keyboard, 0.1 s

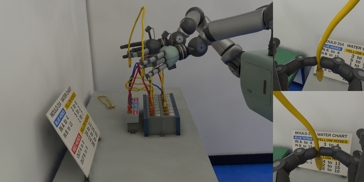R -52 271 1412, -96 19 -23, -23 0 97, 0, tips 0 -10 129, 23 77 146, 0 8 132, -23 76 146. L 1 268 1194, -95 19 -23, -24 0 97, 1, tips 0 11 128, 23 -77 145, 0 -8 129, -23 -88 141. Base. Camera 726, -2 30 95, 100 5 0

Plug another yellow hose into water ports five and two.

R> a1 s2 x1 L> a1 f1 s2 x1 B -3 -3 -0.2
